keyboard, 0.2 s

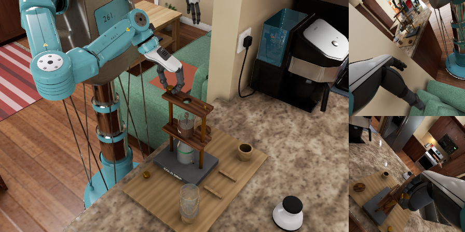R -17 608 832, 1 100 1, 88 0 -48, 17, tips 15 32 124, 21 62 125, 4 64 125. L 81 695 1530, 0 100 0, -26 0 97, 96, tips 15 12 123, 21 -106 124, 4 -106 125. Base. Camera 938, -1 66 75, 100 1 0

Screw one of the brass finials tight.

R> s1 e9 x15
